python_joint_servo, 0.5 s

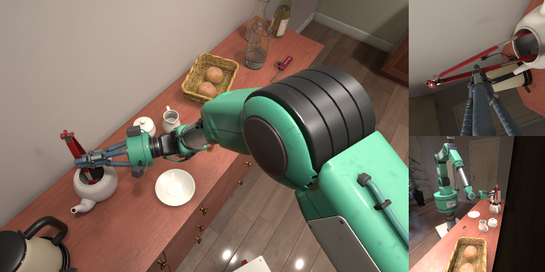R joints -4 3 65 84 105 77 -86, 674 326 237, 26 96 -7, 37 -17 -91, 9. Torso joints 158. Camera 210 218 930, 47 -30 -83, -46 -89 6
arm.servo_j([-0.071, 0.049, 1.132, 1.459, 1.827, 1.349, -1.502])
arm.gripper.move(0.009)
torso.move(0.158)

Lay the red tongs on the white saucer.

arm.servo_j([-0.062, -0.055, 1.060, 1.522, 1.755, 1.304, -1.376])
arm.gripper.move(0.007)
